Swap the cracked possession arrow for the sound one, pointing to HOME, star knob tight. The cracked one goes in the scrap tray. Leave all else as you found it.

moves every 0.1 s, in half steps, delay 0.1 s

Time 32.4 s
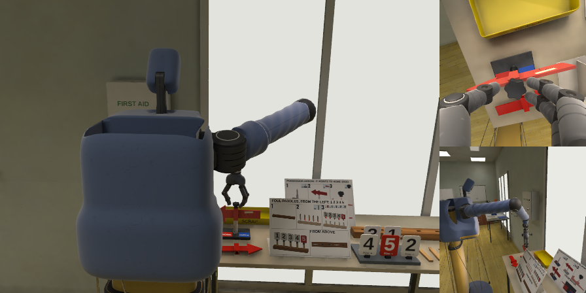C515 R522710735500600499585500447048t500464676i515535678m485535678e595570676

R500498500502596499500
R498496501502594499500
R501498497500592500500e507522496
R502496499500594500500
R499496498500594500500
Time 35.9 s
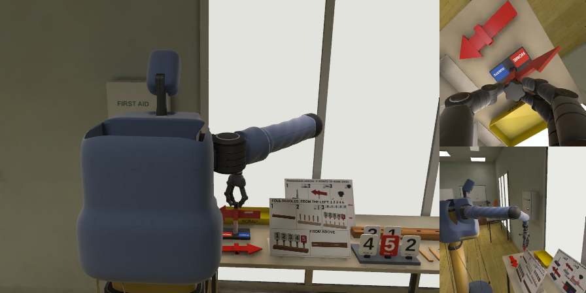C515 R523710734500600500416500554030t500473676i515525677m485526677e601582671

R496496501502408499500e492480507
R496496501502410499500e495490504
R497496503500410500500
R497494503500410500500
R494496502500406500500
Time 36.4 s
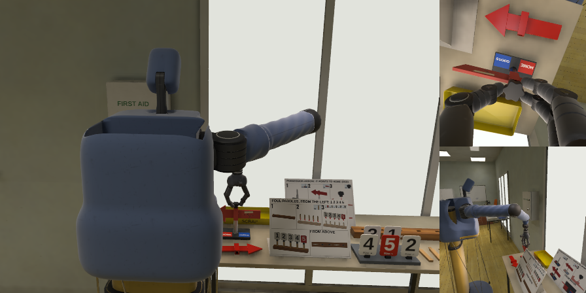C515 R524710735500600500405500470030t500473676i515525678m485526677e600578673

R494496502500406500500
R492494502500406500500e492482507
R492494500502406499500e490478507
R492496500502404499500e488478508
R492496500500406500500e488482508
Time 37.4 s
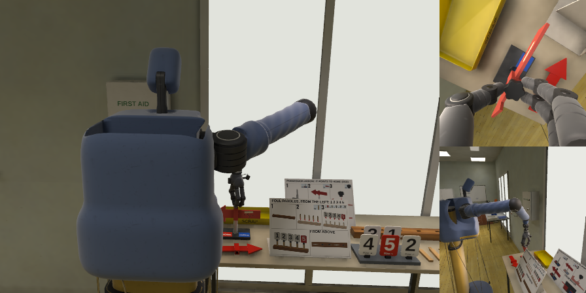C515 R523710735500600500545500411030t500474676i515525678m485526677e594567676

R490496495500404500500e489482505
R492496494500404500500e487480506
R494496494500406500500e485476507
R494496494500406500500e483476507
R494496494500406500500e487476504
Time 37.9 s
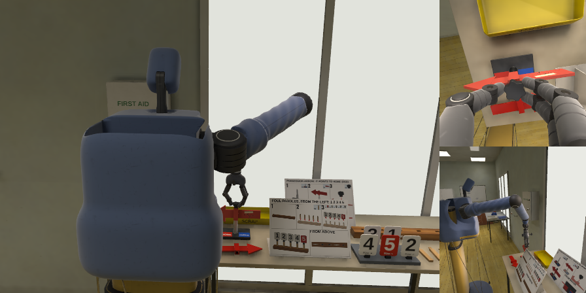C515 R522710735501600500598499482030t500474676i515526678m485526677e590559678

R496496493501406502500e485480505
R496496493498404501500
R496496495500418500500
R496496495500454500500
hold
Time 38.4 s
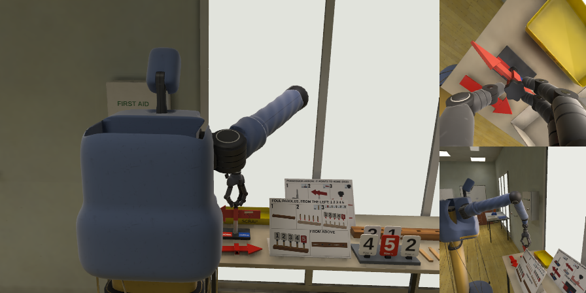C515 R522709734501600500574499567030t500475676i515526678m485527677e585552680

hold
R497496499500500500500
hold
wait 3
R497496497t500506498i500494499m500495499e510512497
R497496497500502500500t500501500i500499500m500499500e515522495
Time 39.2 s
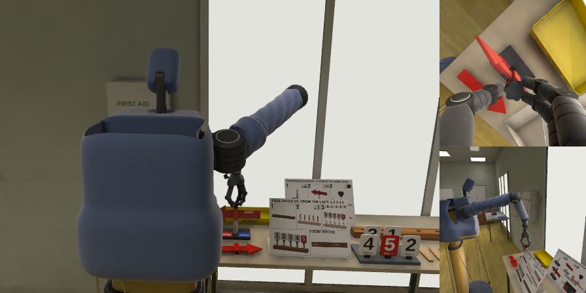C515 R522709734501600500573499569030t500475676i515526678m485527677e585552679

R497496497t500498500i500501500m500501500e519526494
R497496497500508500500t500497500i500503500m500503500e517526495
R495498497500542500500t500496500i500504500m500504500e514528498
R496498499500580500500t500492500i500506500m500507500
R498498501500594500500i500506500m500507500
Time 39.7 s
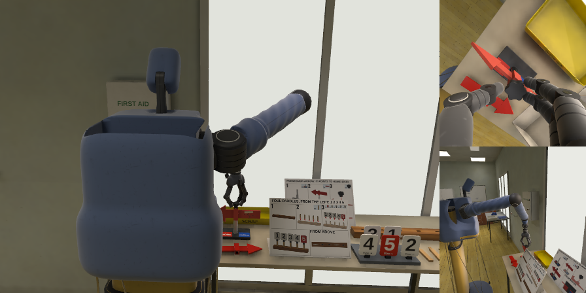C515 R522709734500600500591500542040t500469676i515531678m485532678e590559678

R498498501500596500500i500504500m500504500e515532495
R498496501500594500500t500498500m500501500
R498498501500594500500m500499500
R500498500500594500500e511530496
R498498501500594500500m500499500
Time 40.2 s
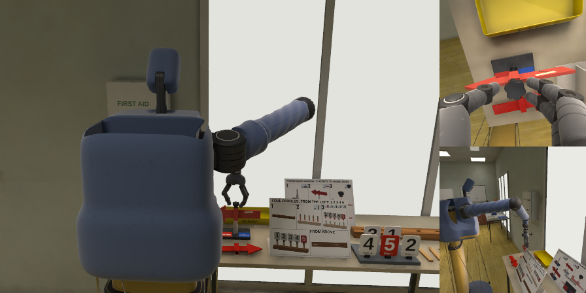C515 R522709735500600499588500453048t500465676i515535678m485535678e594566676

R498496501500594500500
R500496500500594500500e511524495
R502498499502596499500
R500496500502594499500
R501498496500594500500e509528495
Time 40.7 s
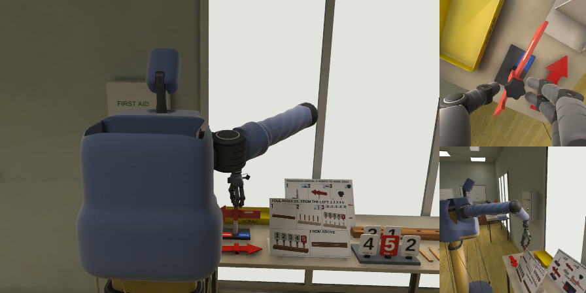C515 R523709735500600500516500401048t500465676i515535678m485535678e598573674

R501498497500594500500
R499498498500592500500e507522496
R499498496498590501500
R499494498500588500500e505514496
R501498496499588498500e502506499
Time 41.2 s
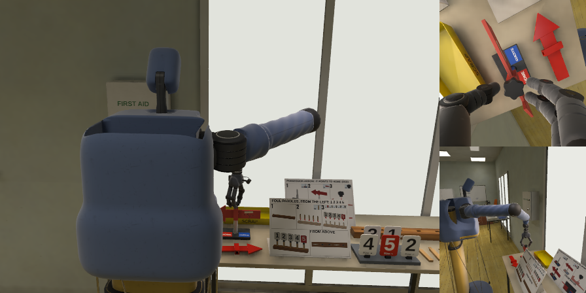C515 R523709735499600500440499420048t500465676i515535678m485535678e600578673

R498498494500592500500
R499498496500592500500e505518496
R499498496500594500500
R499496496500594500500
R498496494500594500500e508524493
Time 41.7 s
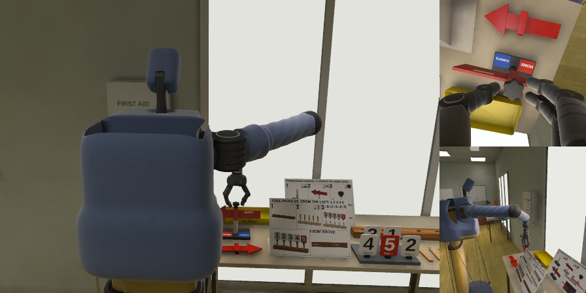C515 R524709735500600500400500506048t500465676i515535678m485535678e601582671

R496496495500594500500
R496498495500594500500
R497498497500594500500
R495496497500594500500e502512499
R494498495500594500500
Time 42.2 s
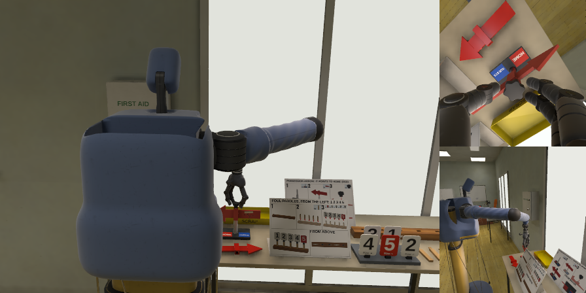C515 R523709734500600500444500583048t500465676i515535678m485535678e603587670

R495498497500580500500
R497498497500540500500
R499496498500510500500
hold
hold
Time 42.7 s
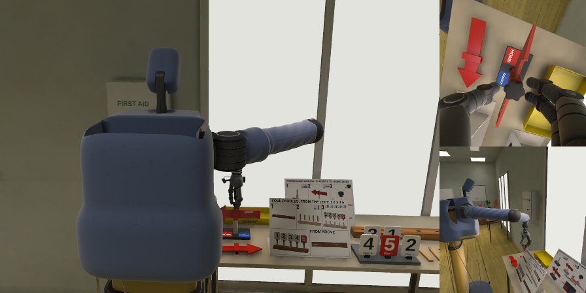C515 R523709734500600500477500597048t500465676i515535678m485535678e603590670

Rt500506500i500492499m500494500e495488506
Rt500511500i500487499m500488500
Rt500511500i500487500m500488500
Ri500494500m500493500e492472509
R497496497500498500500t500501499i500499499m500499499
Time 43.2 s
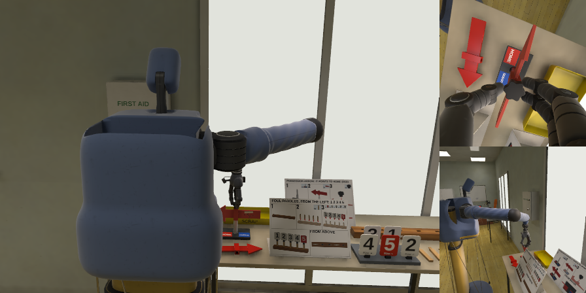C515 R523709734500600500477500597032t500473677i515526679m485527679e603589670

R497498497500492500500t500506497i500496498m500496498e494468506
R497498499500460500500t500511495i500491496m500492496e488462510
R499496498500424500500
R499494498500410500500t500513496i500489497m500490497
R500494500500406500500m500490498e495484504
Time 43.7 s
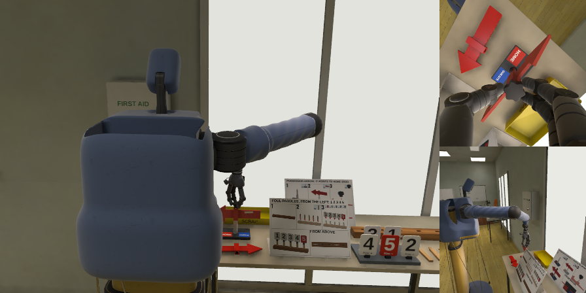C515 R523710734500600500434500575030t500474676i515526677m485527677e602582671

R498494501500406500500
R498494501502406499500e495478504
R498496501502408499500e495492504
R496496501500412500500
R496496501500414500500
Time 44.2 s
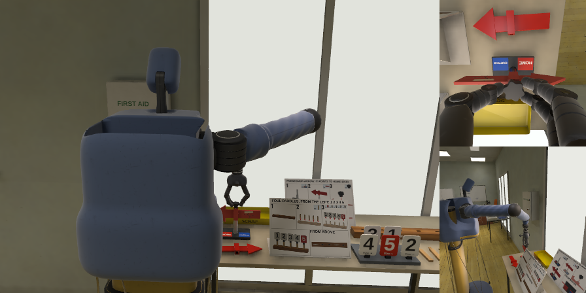C515 R524709735500600500400500496030t500473676i515525678m485525678e600578672

R496496501500412500500
R496496501500410500500
R494496502500408500500e490480507
R494496502502404499500
R492496500502406499500
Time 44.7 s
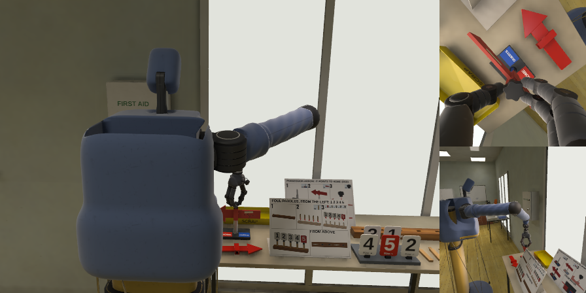C515 R524709735500600500440500420030t500473676i515525678m485525678e598573674

R492496500500406500500e488476508
R492496500500406500500
R491496499500406500500
R491496499500406500500e486480509
R491496497500406500500e484476509
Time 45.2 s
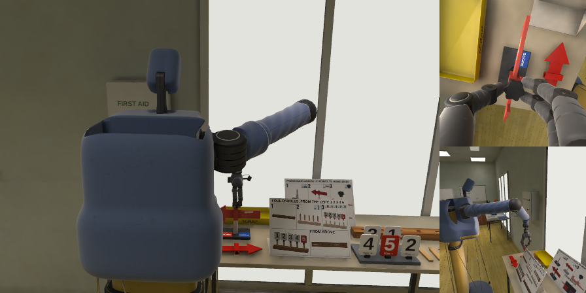C515 R523709735500600499526499404030t500473676i515525678m485525678e594566676

R491496497500404500500e484478509
R490496495500404500500e489480505
R492496494501406502500e485480507
R492496494501406502500
R494496494500406500500
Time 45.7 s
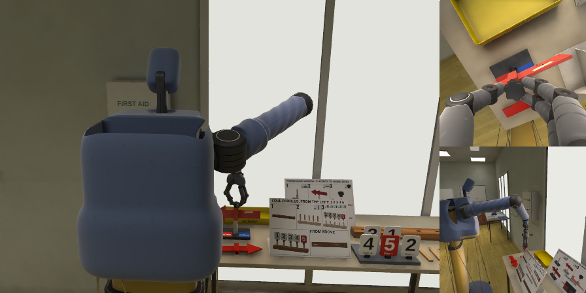C515 R522709735500600500593500462030t500474676i515526678m485526678e590559678

R494496494500406500500e483478507
R494496494500404500500e483472505
R496496493500406500500e483476505
R496496493500404500500e483478505
R496496495500414500500e487480504
